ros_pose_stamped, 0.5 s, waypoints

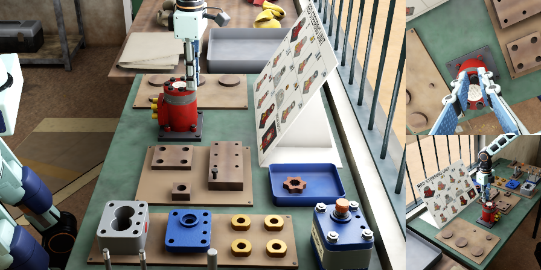R 515 28 968, -1 0 -100, -39 -92 0, 19. Base. Camera 314 -1095 1527, 16 83 -53, 98 -21 -2
pose: {position: {x: 0.5147, y: 0.0284, z: 0.9685}, orientation: {x: -0.980, y: 0.201, z: 0.003, w: 0.002}}
gripper: {position: 0.0191}
base: {forward: 0.0000, left: 0.0000, turn_left: 0.000}

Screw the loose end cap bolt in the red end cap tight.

pose: {position: {x: 0.5137, y: 0.0347, z: 0.9694}, orientation: {x: -0.925, y: -0.380, z: 0.002, w: 0.002}}
base: {forward: -0.0002, left: 0.0001, turn_left: 0.000}
